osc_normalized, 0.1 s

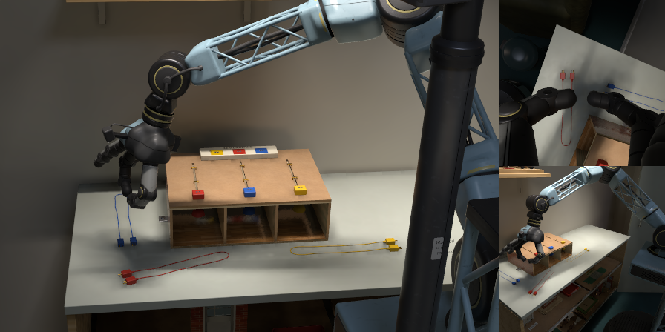R 588 542 177, -2 34 -94, 97 24 7, 13, tips 0 -19 158, 30 125 157, 0 17 160, -30 125 157. Base. Camera -853 616 985, 87 -19 -45, -21 -98 2

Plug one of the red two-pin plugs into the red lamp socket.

[-0.003, 0.002, -0.049, 0.000, 0.000, 0.000, 0.83, 0.000, 0.000, 0.000, 0.000, 0.000, 0.000, 0.000, 0.000, 0.000, 0.000, 0.000, 0.000, 0.000, 0.000, 0.000]
